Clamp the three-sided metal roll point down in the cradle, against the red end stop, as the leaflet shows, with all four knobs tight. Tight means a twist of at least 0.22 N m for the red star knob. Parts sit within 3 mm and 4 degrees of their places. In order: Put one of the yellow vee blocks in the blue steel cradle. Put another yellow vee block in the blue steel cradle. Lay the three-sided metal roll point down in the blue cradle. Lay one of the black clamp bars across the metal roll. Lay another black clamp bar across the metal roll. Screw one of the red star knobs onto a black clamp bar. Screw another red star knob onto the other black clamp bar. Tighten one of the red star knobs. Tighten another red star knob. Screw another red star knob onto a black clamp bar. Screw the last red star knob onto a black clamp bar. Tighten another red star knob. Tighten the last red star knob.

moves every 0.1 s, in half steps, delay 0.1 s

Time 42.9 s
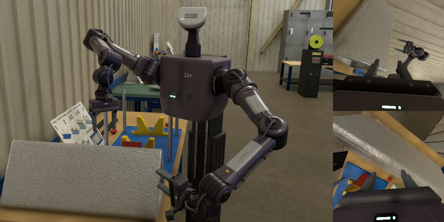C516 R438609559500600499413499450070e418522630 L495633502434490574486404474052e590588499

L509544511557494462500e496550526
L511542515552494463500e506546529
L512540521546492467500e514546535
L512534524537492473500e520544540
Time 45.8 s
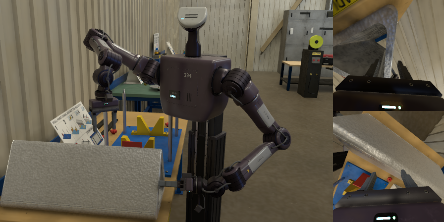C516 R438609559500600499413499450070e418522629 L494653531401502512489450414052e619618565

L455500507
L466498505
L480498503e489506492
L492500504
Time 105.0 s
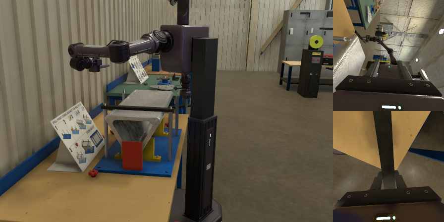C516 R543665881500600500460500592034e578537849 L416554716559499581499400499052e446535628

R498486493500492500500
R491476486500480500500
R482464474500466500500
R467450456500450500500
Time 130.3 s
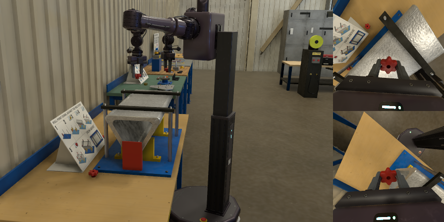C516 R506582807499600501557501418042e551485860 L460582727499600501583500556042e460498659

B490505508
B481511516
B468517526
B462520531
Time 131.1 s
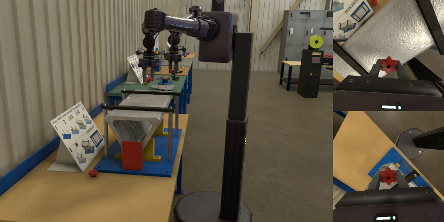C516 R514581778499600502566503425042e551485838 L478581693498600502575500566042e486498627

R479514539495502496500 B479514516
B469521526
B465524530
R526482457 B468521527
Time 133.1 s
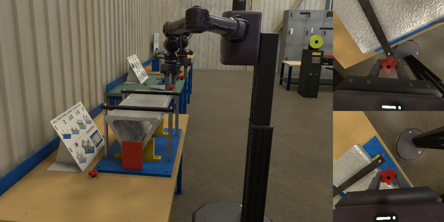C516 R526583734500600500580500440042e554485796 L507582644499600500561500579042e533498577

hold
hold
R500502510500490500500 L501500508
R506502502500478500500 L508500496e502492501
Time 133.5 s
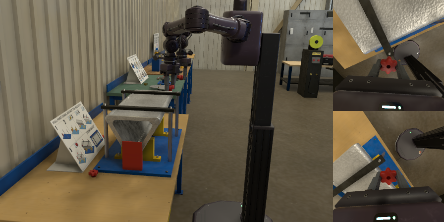C516 R525584735501600500580499440042e554485796 L506582645500600500561500579042e532498578

R503506502502462501500 L511506491e501490498
R497514510500450503500 L508516493e496494505
R489524519499440502500 L505532496e494496505
R486532527500434500500 L502542501e491498509
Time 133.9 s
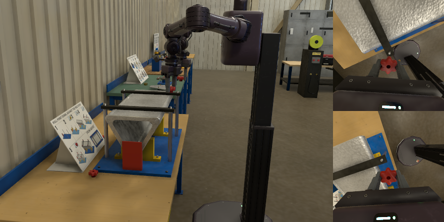C516 R525587737500600500595500469042e555486796 L508585644500600500561500579042e532496578

R484532528500430500500 L503546502e492506504
R488528523500432500500e500524507 L504542501e491514506
R494524515500442500500e500526510 L507532500503500500500
R500520510500454500500 L507520498
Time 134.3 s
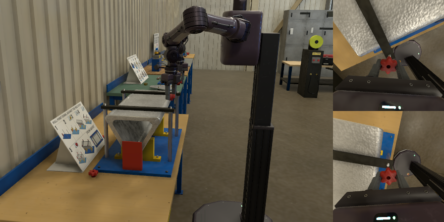C516 R521594742500600500598500519042e555489798 L508595644500600500561500579042e530498579

R502514504502470501500 L505508496
R503510500502484501500
R500506500
hold
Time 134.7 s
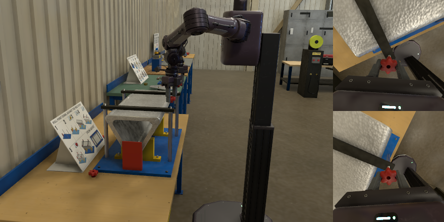C516 R521597743500600501592500538042e554491798 L508597643500600501561499579042e531499579

hold
R504498501
hold
hold
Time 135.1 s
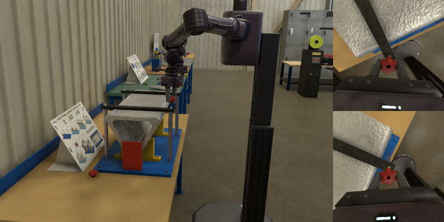C516 R520597743500600501592500538042e554491798 L508597644500600501561499579042e531499579

hold
hold
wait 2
R504498498 L504498498
hold
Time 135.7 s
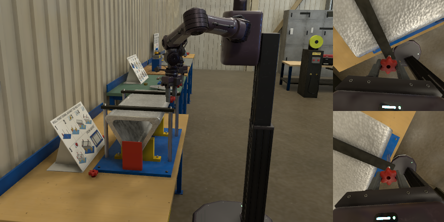C516 R521597743500600501592500538042e554491798 L508597644500600501561499579042e531499579

hold
hold
R503500500 L503500500
R503502500e497510500
R503504500e499516504 L502504501
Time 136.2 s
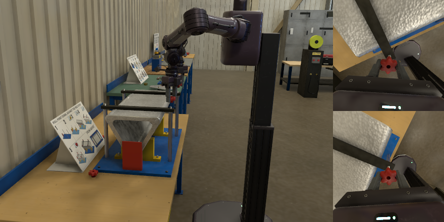C516 R521597743500600501592500538042e554491798 L508597643500600501561499579042e531499578

R502506501500498500500e501518508 L502506504499498502500
R503508502 L503508502
R503508502 L503508502
R503510502 L503508502
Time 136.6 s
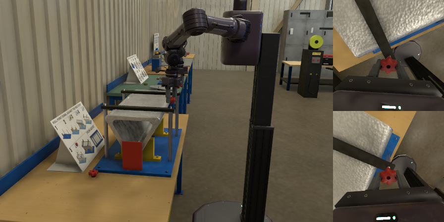C516 R521599743500600500592500539042e554494799 L508599644500600501560500580042e530500579

R503510500499500502500 L503508502
R503508500 L503510502497500500500
R503508502 L502510501
R503510502 L502508501500500500500
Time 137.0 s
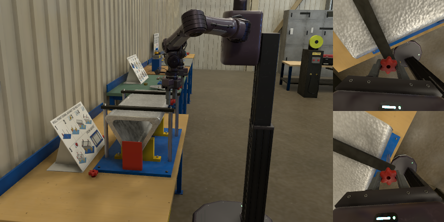C516 R521601743499600500592501539042e554496799 L508601644500600500560500580042e529501581

R503510500 L503508500
R503508500 L503510500
R501508498 L503508500
R503508500 L503506500
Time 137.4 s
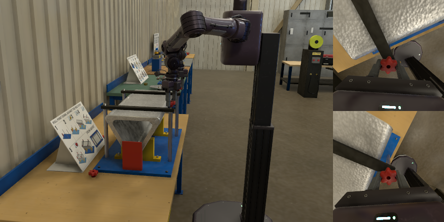C516 R521603744499600500592501539042e554497799 L508603644500600500560500580042e528502581

R502500501 L502498501500500500500
R501500498 L504498498
hold
hold
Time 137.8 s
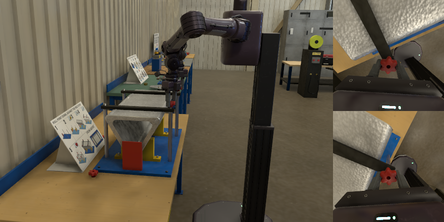C516 R521603744499600500592500539042e554497799 L508604645499600500560500580042e528502581

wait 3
R504500498 L505498496498500499500
L506500495
L506502495
hold
L506504495
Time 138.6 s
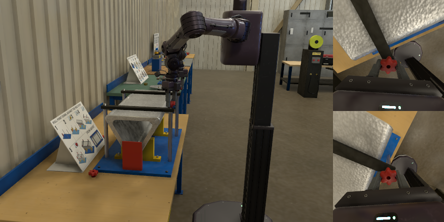C516 R521603744499600500592501539042e554497799 L508604645499600500560500580042e529502581

hold
hold
hold
hold
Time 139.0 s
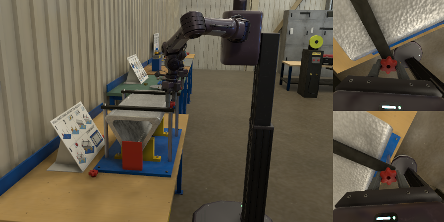C516 R521603744499600500592501539042e554497799 L508604645499600500560500580042e528502581

L508500493
R504502498
R504504498
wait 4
R502502497
R503502500
hold
R504504501
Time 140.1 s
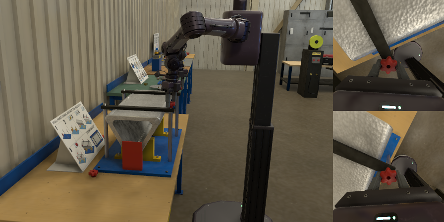C516 R521603743499600500592501539042e554497799 L508604645499600500560500580042e528502581

R506504499
hold
R507502498
hold
R508504496
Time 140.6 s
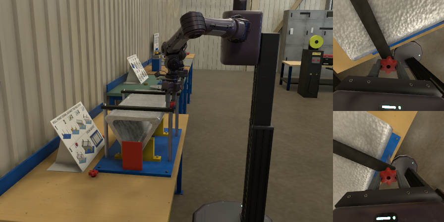C516 R521603743499600500592501539042e554497799 L508604645499600500560500580042e528502581

R506504495
R504504495
hold
R502502494
R501502496
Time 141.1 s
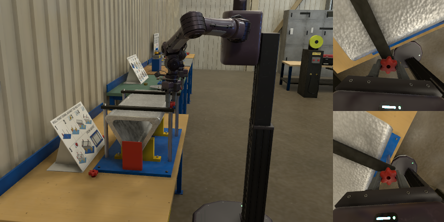C516 R521603743499600500592501539042e554497799 L508604645499600500560500580042e528502581

R500504497
R498504499
R499502502
R499502504
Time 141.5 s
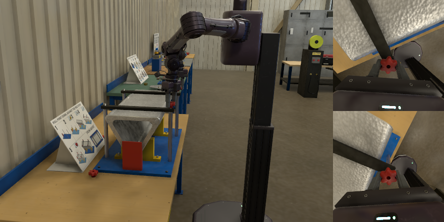C516 R521603743500600500592500539042e553497798 L508604645499600500560500580042e528502581

R500504503500500500500
R504500498
R504498498
R505500496500500500500
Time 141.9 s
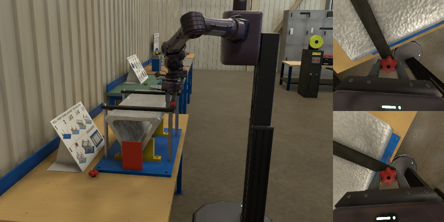C516 R520604744500600500592500539042e554497799 L508604645499600500560500580042e529502581

R504504495
R504504498
R504506498
R504508498
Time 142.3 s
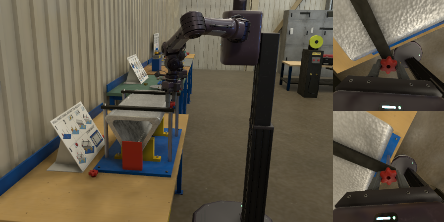C516 R520604744500600500592500539042e554497799 L508604645499600500560500580042e529502581

R504508498498500499500
hold
R504506498
R504504498501500498500
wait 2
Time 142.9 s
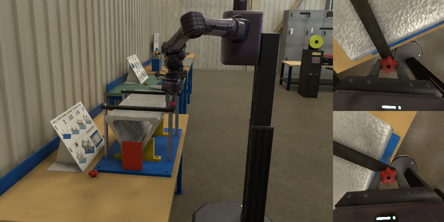C516 R520604744500600500592500539042e553497799 L508604645499600500560500580042e528502581

hold
R503504500
hold
R504504501
R507504500
hold
R506504499
R507504498
R508504496
hold
R505504496
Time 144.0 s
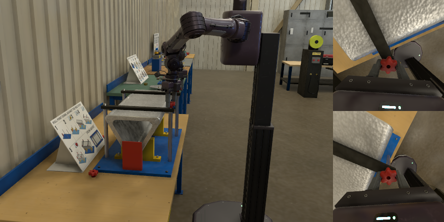C516 R520604744500600500592500539042e553497799 L508604645499600500560500580042e528502581

R505504494
R504504495
hold
R501504496
R500504497
R501504498
R500502500
hold
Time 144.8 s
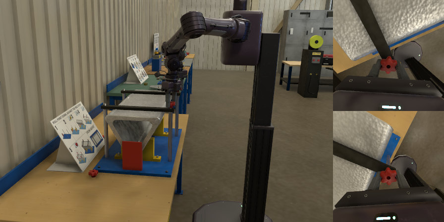C516 R520604744500600500592500539042e553498798 L508604645499600500560500580042e528502581

R500504503
hold
R502504504
R504504505
R505504506
R506504505
hold
R509504504
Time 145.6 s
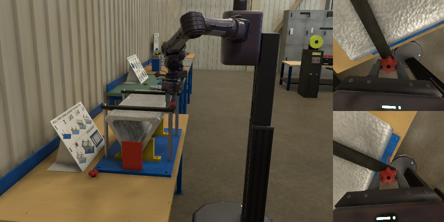C516 R520604744500600500592500539042e554498799 L508604645499600501560500580042e528502581

R512504504
R512504501
R512506501
R513506499
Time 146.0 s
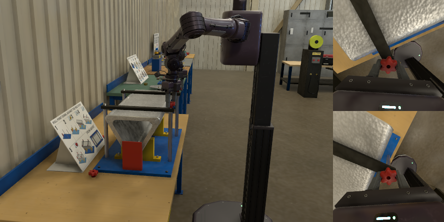C516 R520604744500600500592500539042e554498799 L508604645499600501560500580042e528502581

R514506498
R514504495
R512506494
hold
R511504491
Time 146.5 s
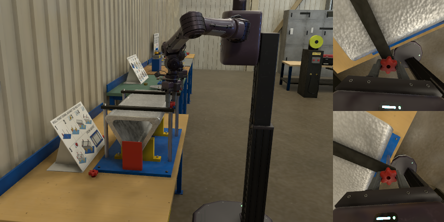C516 R520604744500600500592500539042e554498799 L508604645499600500560500580042e529502581

R510504490
R507504490
R502498497500500500500 L502498497500500500500
hold
hold
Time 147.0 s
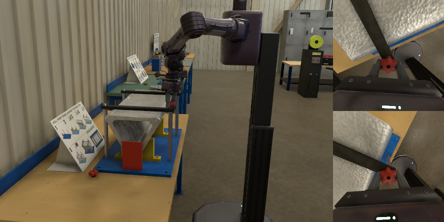C516 R520604744500600500592500539042e553498799 L508604645499600500560500580042e529502581

R504498495
hold
R504498495500508500500 L504498495500508500500
R504498495500546500500 L504498495500544500500
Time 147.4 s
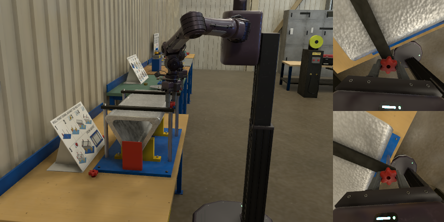C516 R520604744500600500592500539042e553498799 L508604645499600500560500580042e529502581

R504498495500588500500 L502498494500584500500
R504498495500608500500 L502498494500602500500e496484505
R504498495500614500500 L502498494500606500500
R504498495500612500500 L500498493500606500500
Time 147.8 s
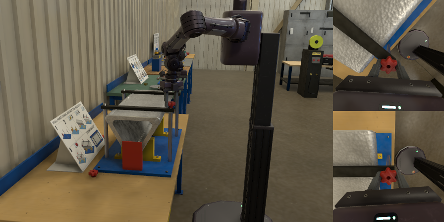C516 R520604744500600500599500484042e554500800 L508604645499600501592500539042e528501581

R504498495500612500500e500514500 L499498494500606500500
R504498495500612500500 L499498494500606500500e496500505
R504498495500612500500 L498498493500606500500
R504498495500614500500 L498498493500606500500
